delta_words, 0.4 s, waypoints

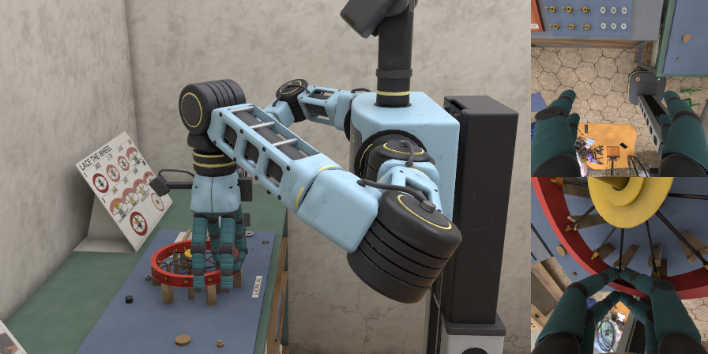R -98 595 1203, 0 90 -44, 41 40 82, 0, tips 19 -7 130, 19 8 130, -19 6 130, -19 -5 131. L -71 350 726, 0 100 0, 8 0 100, 112, tips 19 66 131, 19 -66 131, -19 -66 131, -19 66 131. Base. Camera 683, -1 30 95, 100 2 0

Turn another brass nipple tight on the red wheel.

R away 2 tipnear 6 ccw 3 tipleft 5t500516491i500474484m500475483r500525483 L right 0 tipaway 0 B500500500
